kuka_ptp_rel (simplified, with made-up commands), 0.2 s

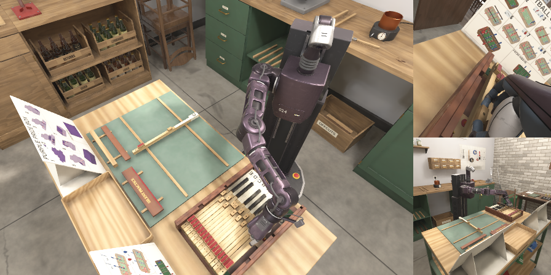R joints 90 -6 -103 47 62 -75 85, 649 54 69, 0 0 -100, 91 -42 0, 11, tips 14 22 91, 14 54 92, 6 37 54, -8 36 48, -18 34 44. Torso joints 559. Base. Camera 967 8 967, -56 -27 -78, -44 90 0

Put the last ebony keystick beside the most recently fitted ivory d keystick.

PTP_REL {A1 -1.03, A2 -0.19, A3 -0.25, A4 -0.42, A5 -0.70, A6 0.66, A7 0.37}
GRIP(0.0)
